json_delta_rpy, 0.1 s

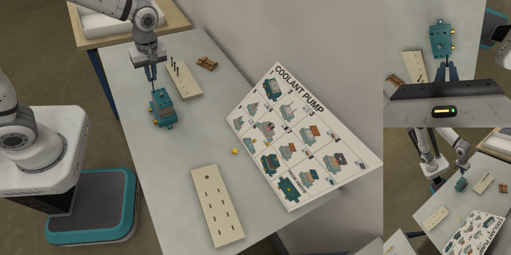R 453 203 190, 0 2 -100, -93 -36 -1, 9. Base. Camera 526 -362 693, 9 56 -83, 100 -8 5

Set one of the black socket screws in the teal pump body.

{"arm": {"position": {"x": 0.0, "y": 0.0, "z": -1.6}, "grip": 0.00}}
